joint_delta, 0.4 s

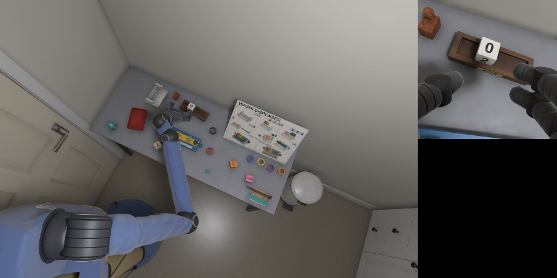R joints 1 30 -6 113 -19 -81 137, 741 -449 140, 53 -33 -78, -28 -94 21, 56, tips 0 -40 176, 15 39 178, -15 39 178. Torso joints 914. Base. Camera 138 -587 1593, 29 -2 -96, 4 -100 3

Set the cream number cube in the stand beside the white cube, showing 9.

R459519454604360391311501t500500500i500500500m500500500 B500500500
